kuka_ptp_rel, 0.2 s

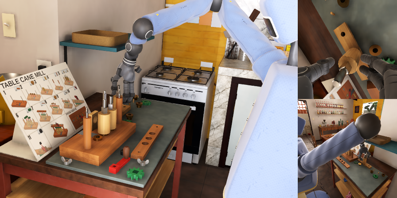R joints 131 26 -124 111 -64 11 11, 789 -115 112, 30 -4 -95, -89 35 -30, 62, tips 0 -43 177, 15 42 178, -15 42 178. Torso joints 510. Base. Camera -29 1018 573, 47 -82 -32, -85 -52 6

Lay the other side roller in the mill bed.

PTP_REL {A1 0.04, A2 0.16, A3 -0.04, A4 0.05, A5 -0.01, A6 0.00, A7 -0.11}
GRIP(62.8)
